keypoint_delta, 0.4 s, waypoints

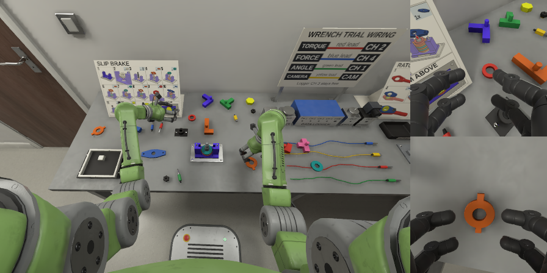R 221 695 349, -1 100 1, 96 0 28, 50, tips 19 -33 133, 18 33 132, -18 33 132, -18 -33 132. L -165 640 569, 53 62 58, 74 0 -67, 33, tips 18 25 147, 18 -25 146, -18 -25 146, -18 25 146. Base. Head 2 57. Camera 758, 0 84 55, 100 0 0

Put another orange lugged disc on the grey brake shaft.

R506518491504501505499500491t500500500i500500500m500500500r500500500 L499500501504501497497501503i500500500m500500500r500501500 B500500499 E498500
